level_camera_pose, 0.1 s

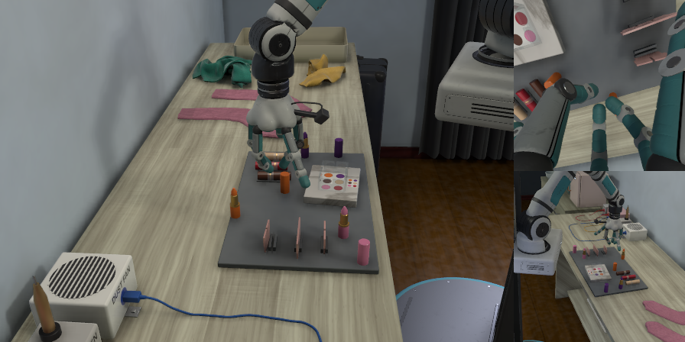R 19 515 965, 0 100 0, -99 0 -17, 16, tips 0 -16 147, 110 -35 132, 10 13 146, -10 13 146, -110 -35 132. Camera 1435, -2 48 88, 100 3 0
R505629491500600500401500483016t500500500i500500500m500500500r500500500l500500500

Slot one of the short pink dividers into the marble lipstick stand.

R502634479500600500400500500016i504499496l496499496
